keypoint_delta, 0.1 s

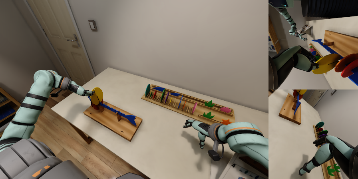R 239 482 207, 0 100 0, -35 0 94, 81, tips 13 -11 103, 18 88 105, 3 89 106. L -264 397 421, 38 72 58, -83 0 55, 1, tips 12 -32 105, 18 -46 105, 4 -45 105. Base. Head 30 37. Camera 1394, -4 67 74, 100 5 0

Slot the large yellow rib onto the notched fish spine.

R500500500500500500500500500t500500499i500501500m500499500 L500516499505497501498497505t500496499i500502499m500502499 B500500500
